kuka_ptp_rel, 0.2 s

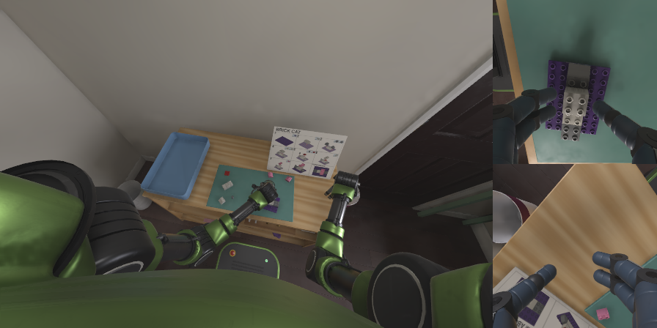R joints 16 3 95 -17 -61 -153, 520 -379 145, 0 0 -100, -77 64 0, 42, tips 0 -30 145, 12 29 146, -12 29 146. L joints -40 2 84 -24 -55 -139, 444 -32 74, -3 1 -100, 99 -12 -3, 41, tips 0 29 145, 12 -29 147, -12 -29 147. Torso joints 734. Base. Camera 100 11 984, 51 10 -85, 19 -98 0

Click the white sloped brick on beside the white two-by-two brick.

R: PTP_REL {A1 0.00, A2 -0.05, A3 0.08, A4 0.00, A5 -0.01, A6 -0.01}
R: GRIP(41.4)
L: PTP_REL {A1 4.03, A2 -5.31, A3 6.13, A4 -3.58, A5 -3.27, A6 7.47}
L: GRIP(42.0)
